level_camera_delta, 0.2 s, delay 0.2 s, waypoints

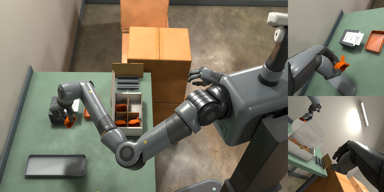R 272 1128 1047, -58 73 35, -73 -66 17, 14, tips 17 31 124, 25 62 124, 6 62 124, -13 40 67. L -304 1127 810, 19 96 -18, 85 -26 -46, 19, tips 16 -27 124, 25 -62 125, 6 -62 125, -13 -42 57. Base. Camera 1332, 2 77 64, 100 -3 0

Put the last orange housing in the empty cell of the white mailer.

R500500501500500500499t500500500i500499500m500500500r500500499 L567444557503511495486t502489497i499507498m500505498r500501500 B500500500
